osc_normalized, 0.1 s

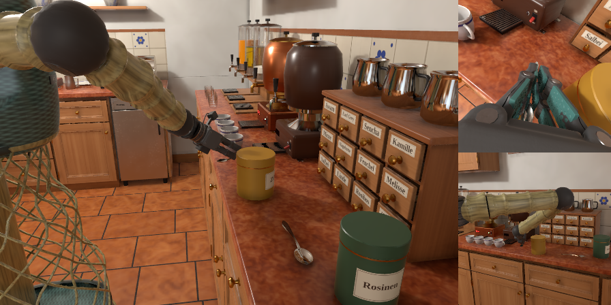R 770 -127 100, 75 35 -57, 41 -91 -1, 4. Camera 610 -1202 495, 13 93 -35, 99 -14 -1

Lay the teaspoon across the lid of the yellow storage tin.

[0.019, -0.028, 0.107, -0.011, -0.002, -0.103, 1.00]
